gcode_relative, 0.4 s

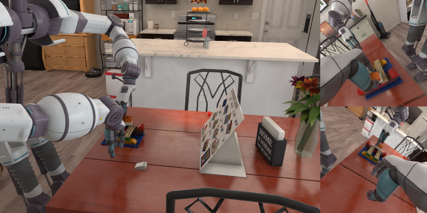R 461 -54 872, -1 0 -100, -11 99 0, 58, tips 22 19 153, 34 97 155, 9 97 155. L 369 245 882, 0 1 -100, -12 99 1, 14, tips 23 -34 153, 24 -79 154, 9 -56 78. Base. Camera 905 -962 1452, -25 90 -36, 96 27 1

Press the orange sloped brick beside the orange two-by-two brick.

T1 G91 G1 X84.7 Y26.5 Z-34.4 A0.0 B0.0 C0.0 S57.9
T2 G91 G1 X-0.9 Y-0.5 Z-9.1 A1.8 B0.2 C0.3 S0.0
